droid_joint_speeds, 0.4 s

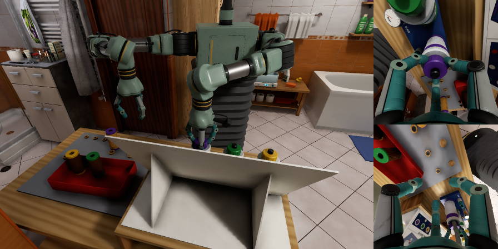R joints 101 76 -93 119 -123 117 79, 384 -399 249, 0 0 -100, -26 96 0, 61, tips 0 -39 147, 34 19 146, -33 19 146. L joints 95 -12 -101 63 -110 98 40, 504 -142 190, -1 1 -100, 100 -7 -1, 38, tips 0 26 144, 24 -11 144, -25 -14 145. Torso joints 436. Base. Camera 1042 -192 626, -83 0 -55, 1 100 -2

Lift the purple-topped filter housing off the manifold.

[-0.01, 0.00, 0.00, -0.01, 0.00, -0.01, 0.00, 0.57, 0.000, 0.000, 0.000, 0.000, 0.000, 0.000, 0.000, 0.000, 0.000, -0.11, 0.02, 0.19, 0.03, -0.29, 0.17, 2.05, 0.84, 0.000, 0.000, 0.000, 0.000, -0.004, 0.003, -0.001, 0.004, 0.002, 0.003, 0.000, 0.000, 0.000]
